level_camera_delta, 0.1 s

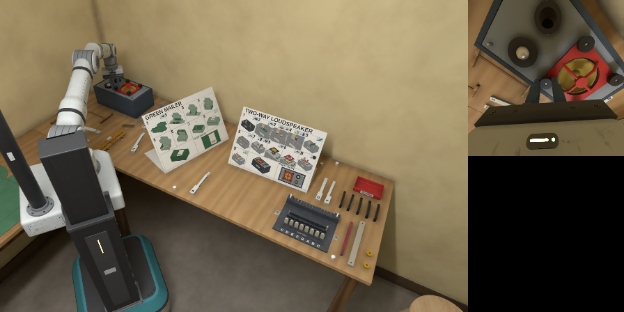R -628 1068 1696, 0 100 -1, 95 1 31, 23. Base. Camera 2012, 3 68 73, 100 -5 0

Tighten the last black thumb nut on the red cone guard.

R500501501500555499494 B500500500
